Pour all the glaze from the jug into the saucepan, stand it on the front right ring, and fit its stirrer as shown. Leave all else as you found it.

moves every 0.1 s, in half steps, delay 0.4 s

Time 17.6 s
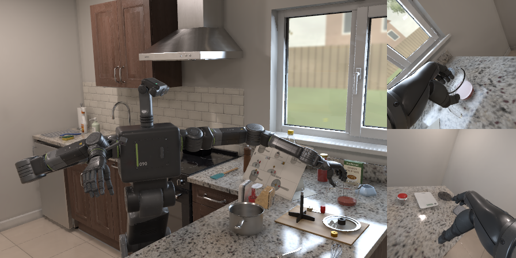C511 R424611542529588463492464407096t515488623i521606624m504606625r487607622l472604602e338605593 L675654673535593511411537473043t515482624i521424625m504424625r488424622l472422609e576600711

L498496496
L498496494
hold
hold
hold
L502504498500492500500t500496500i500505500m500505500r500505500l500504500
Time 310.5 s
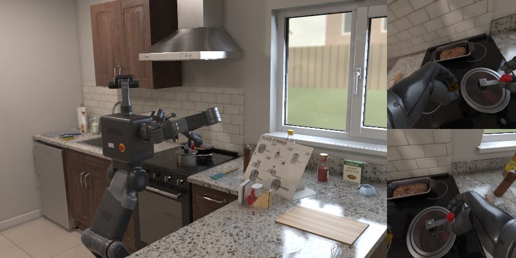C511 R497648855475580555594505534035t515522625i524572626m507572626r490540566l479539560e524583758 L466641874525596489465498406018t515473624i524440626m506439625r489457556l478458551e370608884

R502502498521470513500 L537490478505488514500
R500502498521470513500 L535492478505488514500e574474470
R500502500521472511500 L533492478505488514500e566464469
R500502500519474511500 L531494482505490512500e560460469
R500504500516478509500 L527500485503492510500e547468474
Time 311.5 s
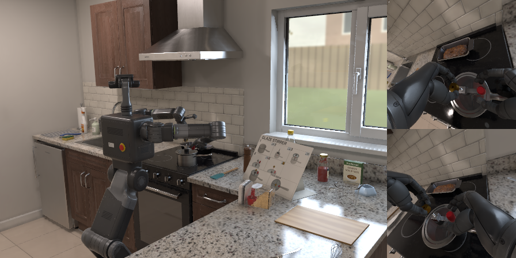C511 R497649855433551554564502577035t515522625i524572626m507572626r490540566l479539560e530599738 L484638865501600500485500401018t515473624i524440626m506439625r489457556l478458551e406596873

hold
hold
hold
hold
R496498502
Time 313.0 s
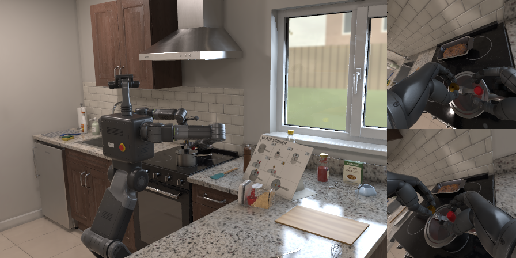C511 R497649855429547553560500580035t515522625i524572626m507572626r490540566l479539560e530602738 L485640864500600500486500401018t515473624i524440626m506439625r489457556l478458551e409595871

hold
hold
hold
hold
hold
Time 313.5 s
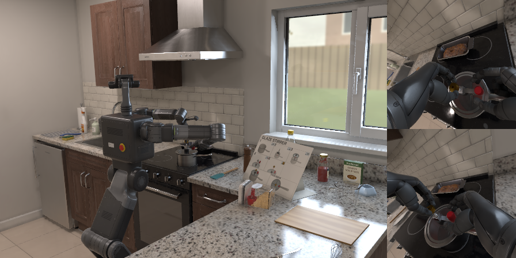C511 R497649855429547553560500580035t515522625i524572626m507572626r490540566l479539560e530602738 L485641864500600500486500401018t515473624i524440626m506439625r489457556l478458551e409595871

hold
hold
hold
hold
hold
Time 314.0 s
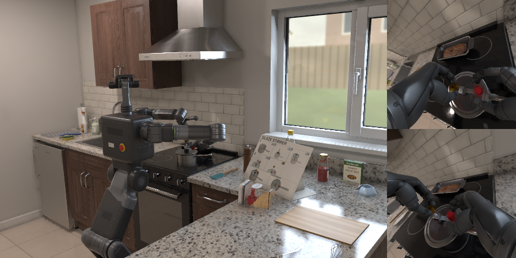C511 R497649855429547553560500580035t515522625i524572626m507572626r490540566l479539560e530602738 L485641864500600500486500401018t515473624i524440626m506439625r489457556l478458551e409595871

hold
hold
hold
hold
hold
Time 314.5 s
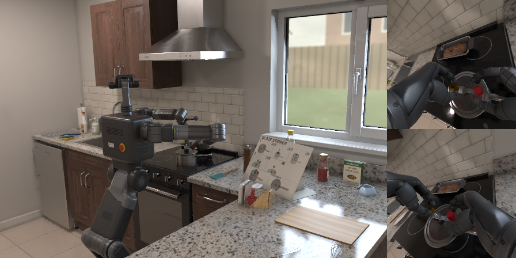C511 R497649855429547553560500580035t515522625i524572626m507572626r490540566l479539560e530602738 L485641864500600500486500401018t515473624i524440626m506439625r489457556l478458551e409595871

hold
hold
hold
L498502500
L498506500
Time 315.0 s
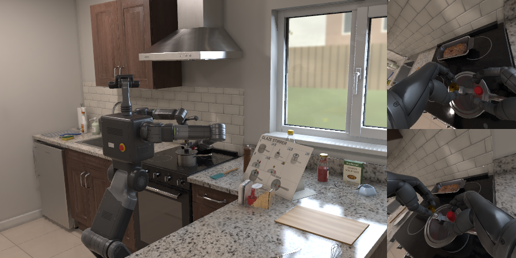C511 R497649855429547553560500580035t515522625i524572626m507572626r490540566l479539560e530602738 L485641864500600500486500401018t515473624i524440626m506439625r489457556l478458551e409595871

L496510500
L496508500
L496506500
L496506500
L496506500
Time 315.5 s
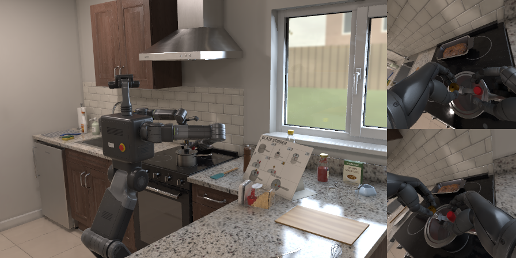C511 R497649855429547553560500580035t515522625i524572626m507572626r490540566l479539560e530602738 L485642864500600500486500401018t515473624i524440626m506439625r489457556l478458551e409595871

L496506500
hold
hold
hold
hold
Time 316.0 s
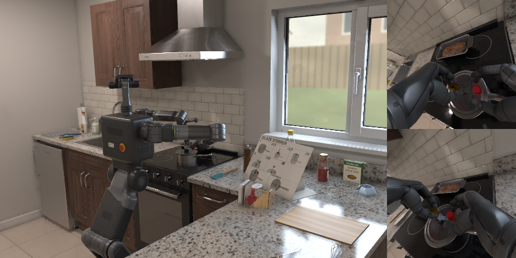C511 R497649855429547553560500580035t515522625i524572626m507572626r490540566l479539560e530602738 L485644864500600500486500401018t516473624i524440626m506439625r489457556l478458551e409596872

hold
hold
hold
L498500500
L498502500t500487497
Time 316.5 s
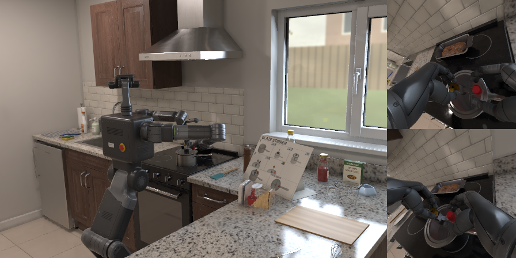C511 R497649855429547553560500580035t515522625i524572626m507572626r490540566l479539560e530602738 L485644864500600500486500401018t516473624i524440626m506439625r489457556l478458551e409597872

L498504500
L496504500
L496504500
hold
L496500498500506500500
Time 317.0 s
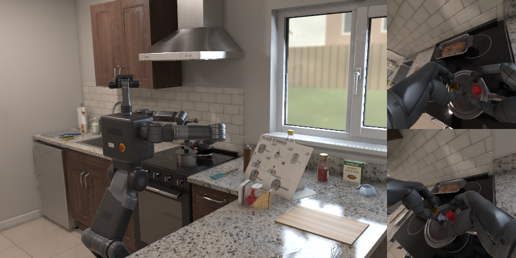C511 R496649855429547553560500580035t515522625i524572626m507572626r490540566l479539560e530602738 L485645864500600500486500401018t515473624i524441626m506439625r489457556l478458551e409597871

L498500498500514500500
L498500498500526500500
L498500498500538500500t502487497i498507498e473490517
L496500500500556500500
L496500498500574500500
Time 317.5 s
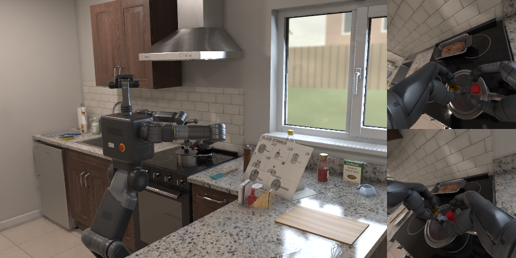C511 R497649855429547553560500580035t515522625i524572626m507572626r490540566l479539560e530602738 L485646864500600501484501401018t514473624i524441626m506438625r489457556l478458551e408598872

L496500498498588500500
L496500498498594500500
L496500496500596500500e435508525
L496500496500596500500
L496500496498594500500
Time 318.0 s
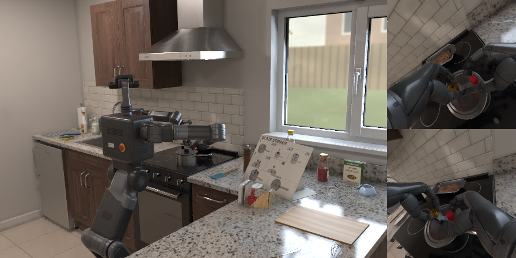C511 R497649855429547553560500580035t515522625i524572626m507572626r490540566l479539560e530602738 L485646864500600501441500420018t515473624i523440626m506438625r489457556l478458551e400596877

L496500498498590498500
L496500498498590498500
L496500498500588500500
L496500498500590500500
L494500498498594500500
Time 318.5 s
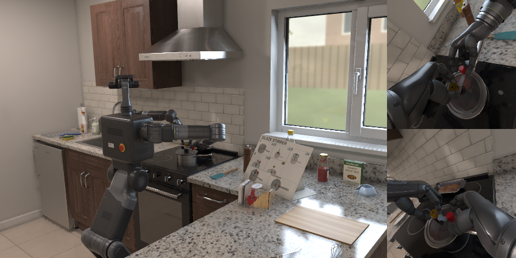C511 R496649855429547553560500580035t515522625i524572626m507572626r490540566l479539560e530602738 L485646863499600501401499490018t516473624i523440626m506438625r489457556l478458551e386599882

L494500500498596500500
L494500500500596500500e578506468
L494500500500598500500
L494500500500596500500
L496500498500588500500
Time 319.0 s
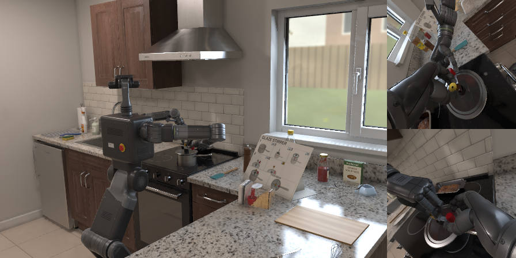C511 R496649855429547553560500580035t515522625i524572626m507572626r490540566l479539560e530602738 L484646863500600500424500565018t516473624i523440626m506438625r489457556l478458551e390605880

L496500500502572502500
L494500500502546502500
L494500500502522502500
hold
hold
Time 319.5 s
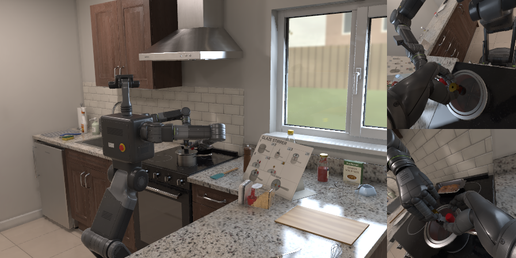C511 R497649855429547553560500580035t515522625i524572626m507572626r490540566l479539560e530602738 L484646863501600499494501600018t516473624i523440626m506439625r489457556l478458551e411605870

Lt499487497
hold
hold
hold
L496500500
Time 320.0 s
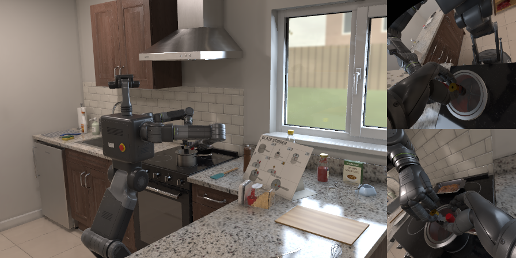C511 R496649855429547553560500580035t515522625i524572626m507572626r490540566l479539560e530602738 L484646863500600499510501600018t516473624i523440626m506439625r489457556l478458551e418603865

hold
hold
hold
hold
hold
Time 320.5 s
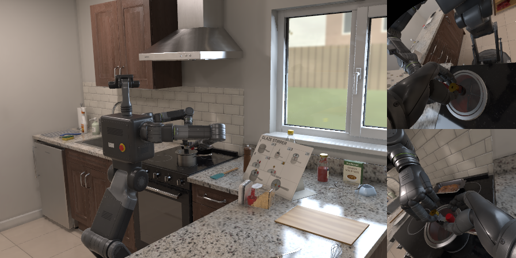C511 R496649855429547553560500580035t515522625i524572626m507572626r490540566l479539560e530602738 L484646863500600500510500600018t515473625i523440626m506439625r489457556l478458551e418603864

hold
hold
hold
hold
hold
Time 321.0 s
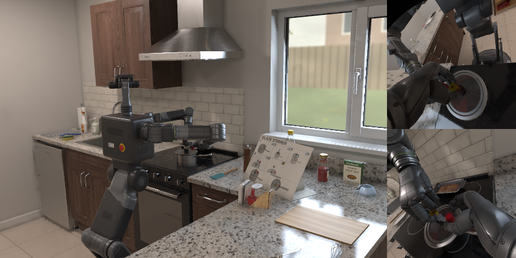C511 R497649855429547553560500580035t515522625i524572626m507572626r490540566l479539560e530602738 L484646863500600500510500600018t515473625i523440626m506439625r489457556l478458551e418603864

hold
hold
hold
hold
hold
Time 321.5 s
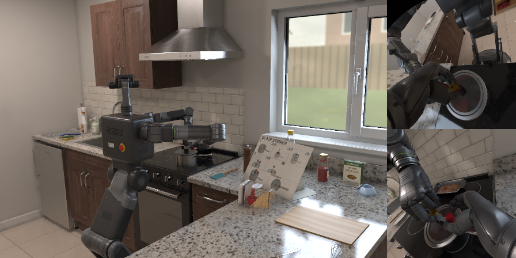C511 R497649855429547553560500580035t515522625i524572626m507572626r490540566l479539560e530602738 L484646863500600500510500600018t515473625i523440626m506439625r489457556l478458551e418603864

hold
hold
hold
L496500500502498500500t501490498i499505499m500503499
L496500500502494500500t500497500i500501500m500501500
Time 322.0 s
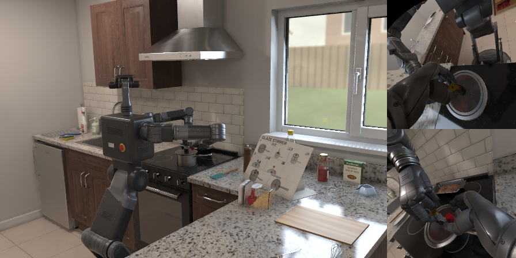C511 R497649855429547553560500580035t515522625i524572626m507572626r490540566l479539560e530602738 L484646863500600500510500600018t515473625i523440626m506439625r489457556l478458551e418603864

L496500500502476500500t500501500i500499500m500499500e477504521
L496500500500452500500t500501500i500499500m500499500
L496502502500422500500t500502500i500498500m500498500e421516556
L496498502500402498500t500502500i500497500m500497500
L494498502500390498500t500503500i500496500m500496500
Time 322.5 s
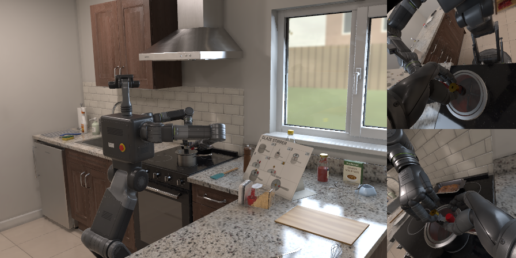C511 R497649855429547553560500580035t515522625i524572626m507572626r490540566l479539560e530602738 L484646863500600500507500600020t514474625i523440626m506438626r489457556l478458551e417603865

L496496500500390498500t500501500e404496543
L498496498500394498500
L498496498500404498500m500499499
L498496498500408498500m500500499
R498498500 L498496498500410498500
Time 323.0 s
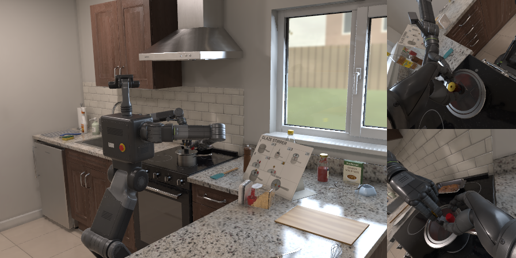C511 R496649855429547553560500580035t515522625i524572626m507572626r490540566l479539560e530602738 L483646863499600501436499577028t514477625i523436626m506433626r489457556l478458551e397606877

L498496498500410498500
L498498500500408498500m500501500
L498498500500404498500m500502500
L498498498500400498500
L500498498500396500500
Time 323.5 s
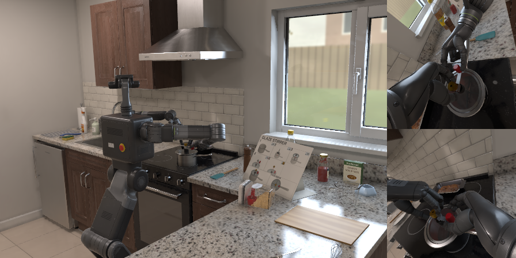C511 R496649855429547553560500580035t515522625i524572626m507572626r490540566l479539560e530602738 L483646863499600501400499503029t514477625i523435626m506432625r489457556l478458551e383600883

L500496498500402500500
L498496498500418500500m499502500
L496498498502448500500
Lm500503500
L494498500500494502500m500502499
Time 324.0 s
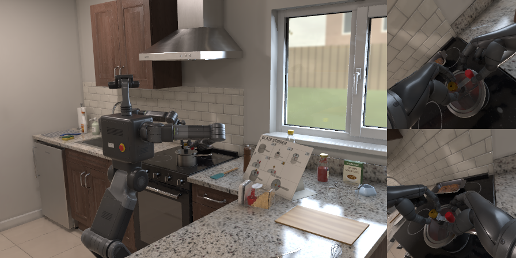C511 R496649855429547553560500580035t515522625i524572626m507572626r490540566l479539560e530602738 L484646863500600500433500426029t514477625i523434626m506432625r489457556l478458551e392597880

L496498500m500502499
hold
hold
hold
hold
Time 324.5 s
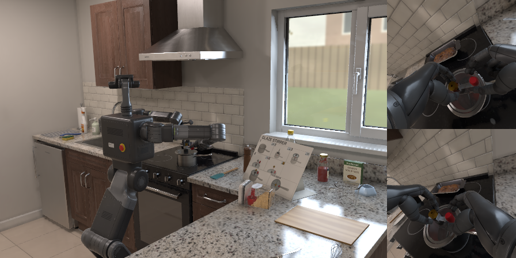C511 R496649855429547553560500580035t515522625i524572626m507572626r490540566l479539560e530602738 L483646863500600500459500409028t514477625i523434626m506433625r489457556l478458551e401597876

Lm501501500
Lm501500500
hold
hold
hold
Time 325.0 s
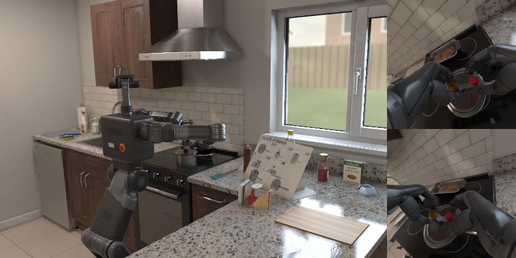C511 R496649855429547553560500580035t515522625i524572626m507572626r490540566l479539560e530602738 L484646863500600500459500409028t514477625i523434626m506434625r489457556l478458551e402597876

hold
hold
hold
hold
Lm499500500
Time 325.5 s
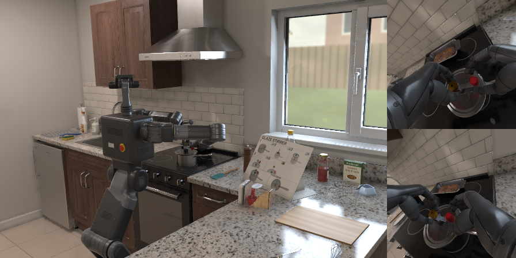C511 R496649855429547553560500580035t515522625i524572626m507572626r490540566l479539560e530602738 L484646863500600500459500409028t514477625i523434626m506433625r489457556l478458551e402597876

hold
hold
hold
hold
hold
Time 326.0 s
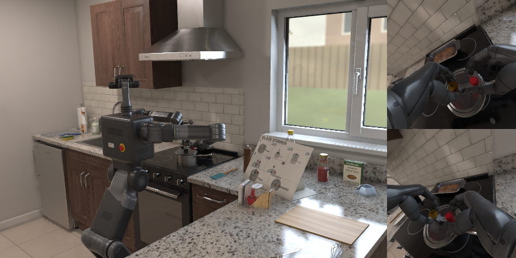C511 R496649855429547553560500580035t515522625i524572626m507572626r490540566l479539560e530602738 L484646863500600500459500409028t514477625i523434626m506433625r489457556l478458551e402597876

hold
Lm501500500
Lt501495500i500505499m501502500r501503510l501503508
L496498502500502500500t501492499i500508499m501505500
L494498504i500503499m501500500
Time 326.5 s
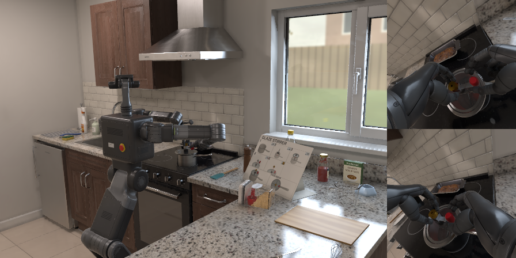C511 R496649855429547553560500580035t515522625i524572626m507572626r490540566l479539560e530602738 L484646863500600500459500409028t514477625i523434626m505433625r489457556l478458551e402597876

L492498504500504500500t500494500m500499500r500500503l500500502
L494498502500506500500t500495499i499504499m499502499
L496498500500518500500t501491498i499509498m499506498r500500498l500499498
L496498500500536500500t501487496i498512497m500509497r500500497l501500497e473494513
L496498500500566500500l501499497
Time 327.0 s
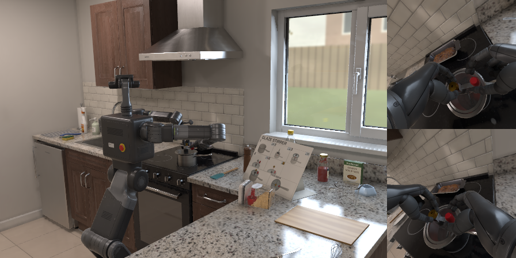C511 R497649855429547553560500580035t515522625i524572626m507572626r490540566l479539560e530602738 L483646864500600500458500409021t515472624i524437626m507435625r490460565l479461559e401597876

L494496500498592500500t501486496i498511497m500507498r500500497l501499497
L494496500498606500500r500500497e427510526
Re500500502 L494498500500608498500l500500498e439490519
Rm500500499e500500502 L496498500500600498500t500486496r500500497l500500498e459468510
L498496500498590498500
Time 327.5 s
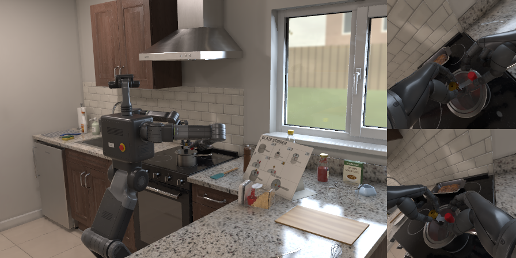C511 R497649855429547553560500580035t515522625i524572626m507572626r490540566l479539560e530602738 L483646864499600501429500429018t515470625i524438626m507437625r491460563l479461556e395596879

L498496500498584498500r499499497l500499498
L498496500498584498500
L498496500500586500500e532532492
L498498500500592500500r500499499l500499499
L498498498500602500500
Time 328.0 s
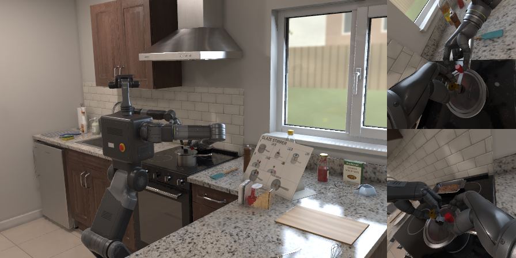C511 R496649855429547553560500580035t515522625i524572626m507571625r490540566l479539560e530602738 L483646864499600501400499509018t515470625i524438626m506437625r491460559l479460553e383594883

L498498498500610500500
Rt500501499 L498496498500612500500r500499499e611500448
L498496498500604500500
L498496498500588500500
L496496496502562500500
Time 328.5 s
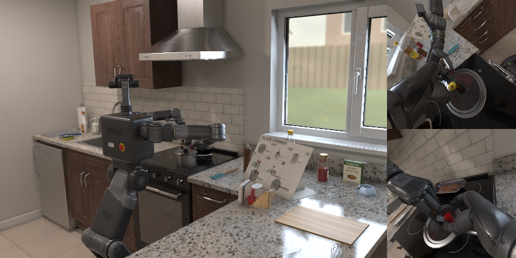C511 R496649855429547553560500580036t515521625i524572626m507571625r490540566l479539560e530602738 L483646864500600500438500579018t514471625i524439626m506437625r490458557l478458551e392603880

L496498498502530500500
Lt501487496i499509497m500505498
Lt501489497i499508497m500504498
hold
Rt500500501 Li498507498m500503499
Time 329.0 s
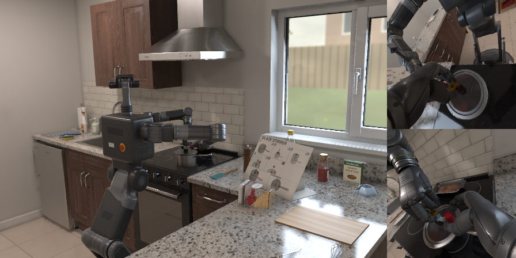C511 R497649855429547553560500580035t515522624i524572626m507571625r490540566l479539560e530602738 L483646863500600499508501600018t514471625i524439626m506437625r490458556l478458551e415602867

hold
hold
hold
Lt501491498i499506498m500503499
L496498500500496500500t500497499i500502499m500501499
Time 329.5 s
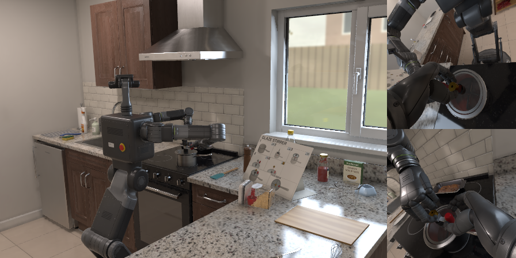C511 R496649855429547553560500580035t515522624i524572626m507571625r490540566l479539560e530602738 L483646864500600500509500600018t514471625i524439626m506437625r490458556l478458551e417601865

L496496500500476500500t500501500i500499500m500499500
L496496500500452500500t500501500e448500539
L494498502500424500500t500502500i500498500m500498500
L494498502500404500500t500502500i500497500m500497500
L496498500500390498500t501504500i500496500m500496500
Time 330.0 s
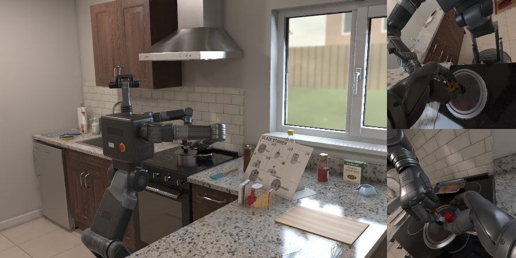C511 R496649855429547553560500580035t515522625i524572626m507571625r490540566l479539560e530602738 L483646864500600500506500600020t514472625i524438626m507436625r490458556l478458551e416601866

L496498500500390498500t501502500m500497500e404490541
L496498498500398498500r500500501e418466530
L498496498500406496500t500499500i500498500m500501500r500502503l500500503
L498500498500412498500e459452510
L498494498498416498500t500499500r500502503l500501503
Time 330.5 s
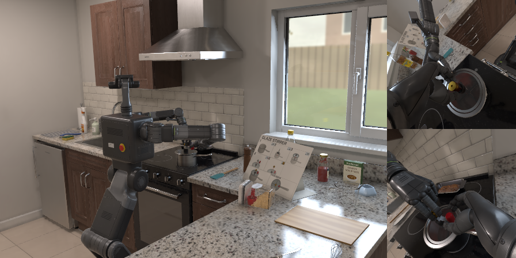C511 R496649855429547553560500580035t515522625i524572626m507571625r490540566l479539560e530602738 L483646864499600501436499577028t514476625i524434626m507432626r490458556l478458551e396603878

L498496498498420498500r500500502e492470500
L498500498500416500500r500500502e510512499
L498498498500410500500l500500501e528530495
L500496498500400498500r500500502
L500498500500396500500l500501501
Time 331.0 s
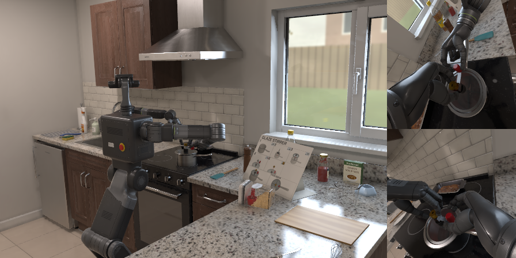C511 R496649855429547553560500580035t515522625i524572626m507572625r490540566l479539560e530602738 L483646864500600500400500507029t515475625i524432626m507432626r490460560l478459554e383592882

L498498498502396500500r500500502e576490472
L498498500502410500500t500499500r500500502l500500502
L498498498502436500500r500500502l501500502
L496498500500466502500r500500502
Lr500500502l500500501
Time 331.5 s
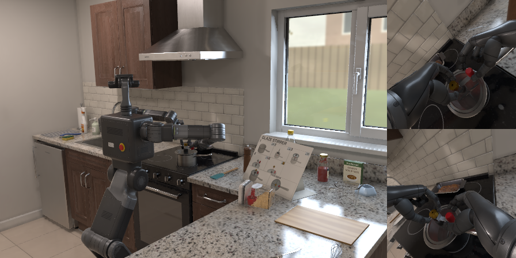C511 R496649855429547553560500580035t515522625i524572626m507571625r490540566l479539560e530602738 L483646864500600499428500431028t515475625i524432626m507432626r490460562l478460556e390594880

Ll500500501
hold
L498498498
Ll500501501
hold
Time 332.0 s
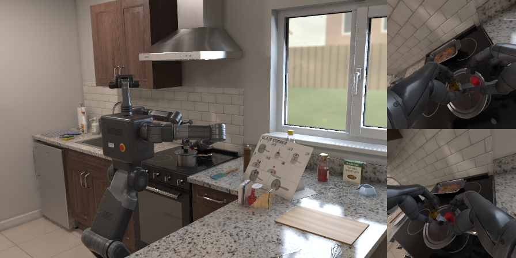C511 R496649855429547553560500580035t515522625i524572626m507572625r490540566l479539560e530602738 L483646864500600500459500409027t515474625i524432626m507432626r490460565l478460558e401593876

hold
Ll501500500
hold
hold
hold
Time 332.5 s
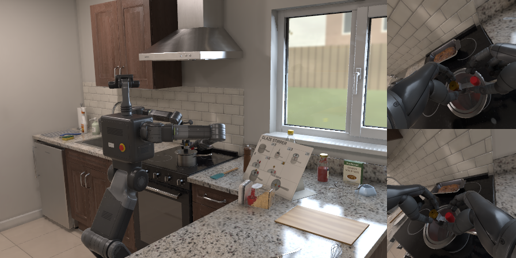C511 R496649855429547553560500580035t515522625i524572626m507572625r490540566l479539560e530602738 L483646864500600500459500409027t515474625i524432626m507432626r490460566l478461559e401593876

hold
hold
hold
hold
hold
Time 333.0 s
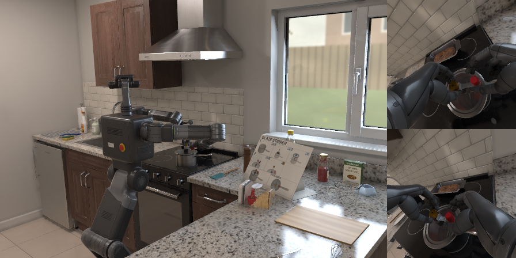C511 R496649855429547553560500580035t515522625i524572626m507572625r490540566l479539560e530602738 L483646864500600500459500409027t515474625i524432626m507432626r490460566l479461559e401593876

hold
hold
hold
hold
hold
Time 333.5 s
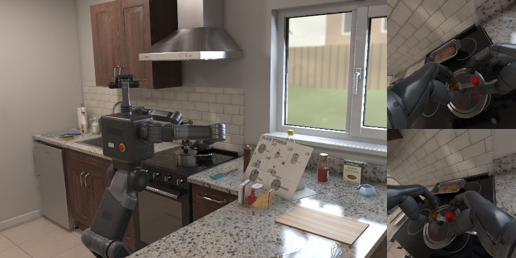C511 R496649855429547553560500580035t515522625i524572626m507572625r490540566l479539560e530602738 L483646864500600500459500409027t515474625i524432626m507432626r490460566l479461559e401593876

hold
hold
hold
Lt500494500i500508500m500506500
L498498502500502500500
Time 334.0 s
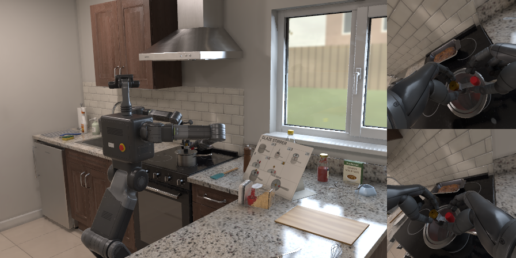C511 R496649855429547553560500580035t515522625i524572626m507572625r490540566l479539560e530602738 L483646864500600500459500409027t515474625i524432626m507432626r490460566l479461559e401593876

L498498502500504500500t500494500i500508499m500506500
L498498500500508500500t500497499m500502499
L498498498500520500500t501491497i499506498m500503498r500500499l500500499
L498498500500538500500t502485495i498508497m499505497r500500497l500500497e469498514
L496498500500568500500t502483495i498509497m499506497
